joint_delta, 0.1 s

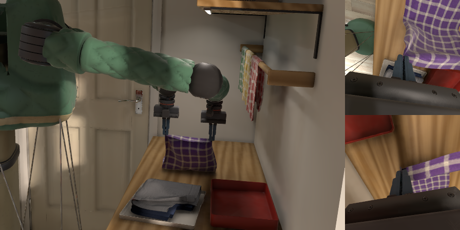R joints 82 20 -100 91 81 -77 -2, 776 60 1005, 0 0 -100, -96 27 0, 2. L joints 68 45 -89 126 68 -87 -24, 572 115 1018, 0 0 -100, 96 -27 0, 2. Torso joints 873. Base. Camera 250 -1641 1529, 19 95 -23, 98 -18 5

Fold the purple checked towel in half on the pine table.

R501504494503500505500498 L498495499499497501504498 T498 B500500500
